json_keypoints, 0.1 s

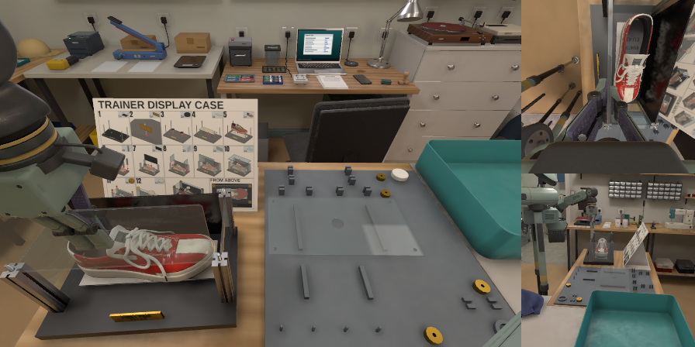R 512 66 247, 2 -1 -100, 90 -43 2, 2. Base. Head -29 41. Camera 230 -40 535, 66 -36 -66, -48 -88 0
{"arm": {"points": [509.7, 67.9, 367.4, 502.0, 71.0, 247.2, 522.2, 61.4, 247.8]}, "base": [0.0, 0.0, 0.000], "head": [-0.499, 0.722]}

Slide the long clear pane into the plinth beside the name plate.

{"arm": {"points": [509.6, 67.9, 358.4, 503.1, 70.5, 238.2, 521.1, 61.9, 238.7]}, "base": [-0.2, 0.1, 0.000]}
